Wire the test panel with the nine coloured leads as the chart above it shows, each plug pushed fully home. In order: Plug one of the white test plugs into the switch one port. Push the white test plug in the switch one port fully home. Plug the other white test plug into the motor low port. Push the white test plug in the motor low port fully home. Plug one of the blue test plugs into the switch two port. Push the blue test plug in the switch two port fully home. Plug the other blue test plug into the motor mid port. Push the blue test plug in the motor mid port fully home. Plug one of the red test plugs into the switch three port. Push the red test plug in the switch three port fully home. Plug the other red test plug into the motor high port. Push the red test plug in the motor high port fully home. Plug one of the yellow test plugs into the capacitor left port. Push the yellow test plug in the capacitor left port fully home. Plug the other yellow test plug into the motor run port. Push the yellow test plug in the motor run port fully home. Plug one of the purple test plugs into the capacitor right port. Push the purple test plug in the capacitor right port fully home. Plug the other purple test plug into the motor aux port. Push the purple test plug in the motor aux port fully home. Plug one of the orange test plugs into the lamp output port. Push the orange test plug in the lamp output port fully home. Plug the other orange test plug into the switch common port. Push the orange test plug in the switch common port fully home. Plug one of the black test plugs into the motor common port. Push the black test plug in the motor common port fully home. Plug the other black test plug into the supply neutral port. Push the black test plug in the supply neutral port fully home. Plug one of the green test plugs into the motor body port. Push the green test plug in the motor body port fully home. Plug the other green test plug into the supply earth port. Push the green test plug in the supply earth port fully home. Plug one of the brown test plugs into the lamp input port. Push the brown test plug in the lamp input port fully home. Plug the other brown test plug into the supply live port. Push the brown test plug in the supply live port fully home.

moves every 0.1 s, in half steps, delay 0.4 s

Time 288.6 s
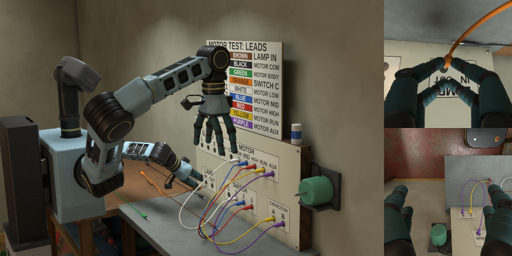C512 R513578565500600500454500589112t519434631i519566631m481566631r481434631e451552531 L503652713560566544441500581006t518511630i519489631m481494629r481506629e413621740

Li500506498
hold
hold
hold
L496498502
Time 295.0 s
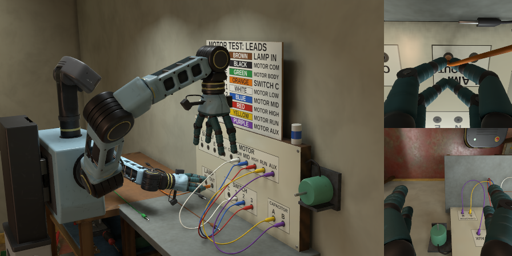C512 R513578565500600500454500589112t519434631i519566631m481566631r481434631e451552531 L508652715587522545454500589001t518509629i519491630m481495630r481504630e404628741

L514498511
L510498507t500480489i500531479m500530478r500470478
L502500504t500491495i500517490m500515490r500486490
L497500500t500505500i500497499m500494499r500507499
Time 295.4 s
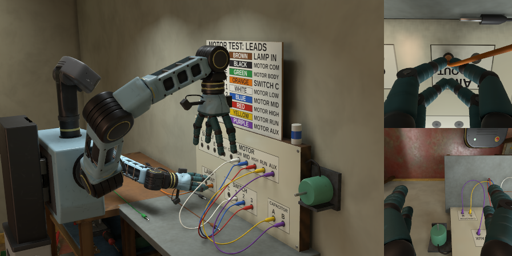C512 R513578565500600500454500589112t519434631i519566631m481566631r481434631e451552531 L510652717587522545454500589001t518509629i519492630m481495630r481504630e405628741

L494500501t500509502i500490501m500486501r500514501
Lt500510503i500489502r500513502
L494498498i500489502
Lt500502501i500496501
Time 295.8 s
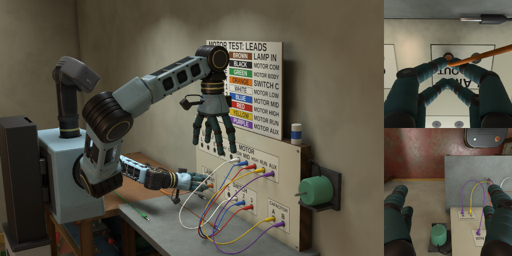C512 R513578565500600500454500589112t519434631i519566631m481566631r481434631e451552531 L510652717587522545454500589003t518510629i519491630m481494630r481505630e405628741

hold
Lt500499499i500501500
hold
hold
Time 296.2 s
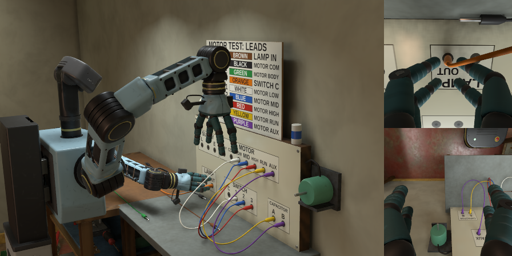C512 R514578565500600500454500589112t519434631i519566631m481566631r481434631e451552531 L510652717587521545454500589024t518520632i519480631m481482631r481518631e404628741

L493498500
L486496495
L471488488498500503500
L456478482494500511500
L437468484490494520500e481474518
L421464495486488525500e477468520
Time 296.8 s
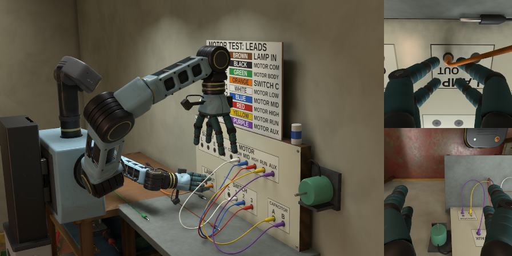C512 R513578565500600500454500589112t519434631i519566631m481566631r481434631e451552531 L509652716587521545454500589022t518519631i519480631m481481631r481519631e404628741

L410470529485474523500e469468521
L406480567487462520500
L410492605488448516500
L416498630489440514500
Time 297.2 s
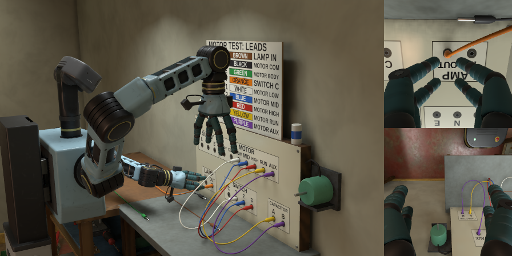C512 R513578565500600500454500589112t519434631i519566631m481566631r481434631e451552531 L503650714585527545454500589022t518519631i519481631m481481631r481519631e402627742

L421502643489436512500
L422502649490434510500
L422504652491434508500e457476510
L422504652490434507500e464474508
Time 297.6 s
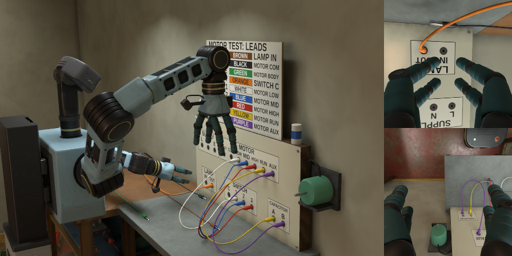C512 R513578565500600500454500589112t519434631i519566631m481566631r481434631e451552531 L488646722572540556439501579022t518519631i519481631m481481631r481519631e395622746

L422502652488434506500e467474507
L422502652488434503500e474476505
L421502653488434503500
L421502653486432502500
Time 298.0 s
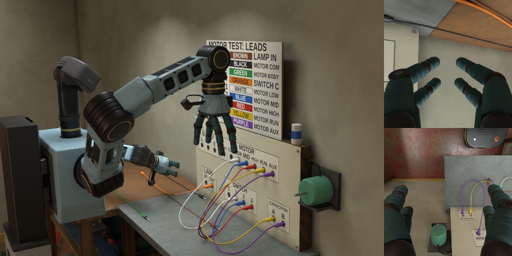C512 R513578565500600500454500589112t519434631i519566631m481566631r481434631e451552531 L475647747546548574415500553022t518519631i519481631m481481631r481519631e386618748

L421502653487434500500
L419504652487434500500
L423508645488438499500
L428512634490444497500
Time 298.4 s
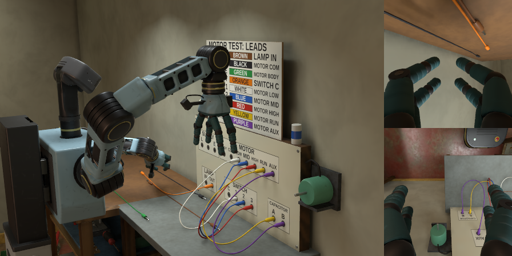C512 R513578565500600500454500589112t519434631i519566631m481566631r481434631e451552531 L462648772515555582402500518022t518519631i519481631m481481631r481519631e381614749

L442524606492458497500
L456534577495470496500
L472538547
L483532525
